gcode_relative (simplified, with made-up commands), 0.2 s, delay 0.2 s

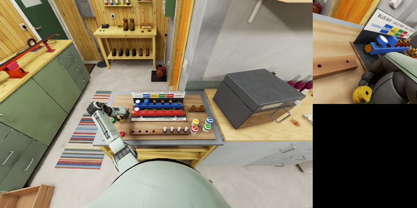R 581 343 924, 0 0 -100, 69 -73 0, 32, tips 20 29 149, 31 80 150, 8 80 150, -13 48 77. Base. Head 7 49. Camera 108 10 1680, 65 8 -75, 12 -99 0

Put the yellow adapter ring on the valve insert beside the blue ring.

G91 G1 X12.7 Y-20.6 Z33.3 A0.0 B0.0 C0.0 S16.8
M100 (ring) 0.0 0.0 -1.0
